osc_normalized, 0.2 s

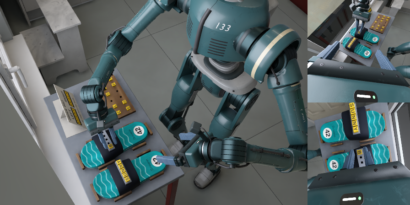R 532 -24 106, 9 47 -88, 98 -17 1, 27. L 439 200 294, 31 -72 -62, -95 -19 -26, 110. Base. Camera 772 495 1179, -37 -43 -83, -77 64 1

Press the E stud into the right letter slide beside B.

[-0.130, -0.094, 0.081, 0.000, 0.000, 0.000, 0.50, 0.000, 0.000, 0.000, 0.000, 0.000, 0.000, -1.00, 0.000, 0.000, 0.000]
